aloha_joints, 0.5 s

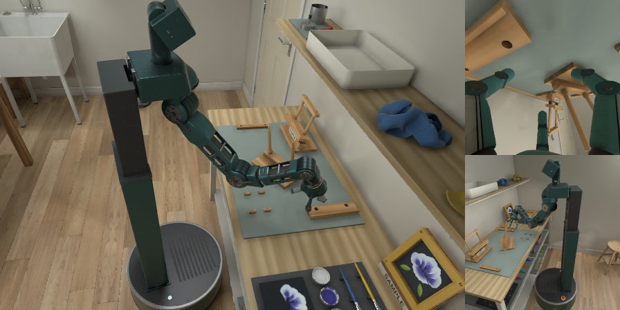R joints 42 38 86 15 -95 -137, 539 -253 104, 33 53 -78, -42 82 38, 107, tips 0 -61 152, 54 31 153, -54 31 152. Torso joints 603. Base. Camera -144 -913 1035, 33 68 -66, 92 -39 6
[0.731, 0.669, 1.503, 0.264, -1.659, -2.383, 0.72, 0.000, -0.061, 0.152, 0.054, 0.031, 0.153, -0.054, 0.031, 0.152, 0.603, 0.000, 0.000, 0.000]

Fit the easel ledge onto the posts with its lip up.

[0.635, 0.791, 1.319, 0.049, -1.498, -2.645, 0.72, 0.000, -0.062, 0.152, 0.053, 0.031, 0.153, -0.053, 0.031, 0.152, 0.603, 0.000, 0.000, 0.000]
